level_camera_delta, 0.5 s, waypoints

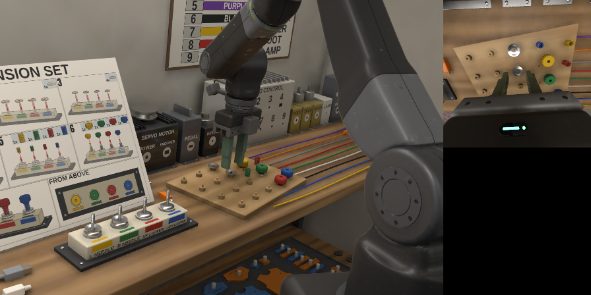R 75 440 1119, 0 100 0, 64 0 77, 37. Base. Camera 492, 4 34 94, 99 -11 0

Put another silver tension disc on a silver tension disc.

R500520500 B500500500
